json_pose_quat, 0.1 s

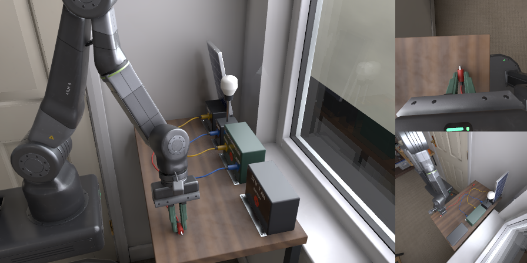R 363 -200 814, 0 -26 -97, -100 0 0, 13. Camera 233 -812 1464, 24 82 -51, 96 -29 -1
{"arm": {"position": [0.363, -0.200, 0.814], "rotation": [0.092, 0.700, -0.702, 0.092], "gripper": 0.013}}

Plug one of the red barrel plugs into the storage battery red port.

{"arm": {"position": [0.364, -0.201, 0.822], "gripper": 0.000}}
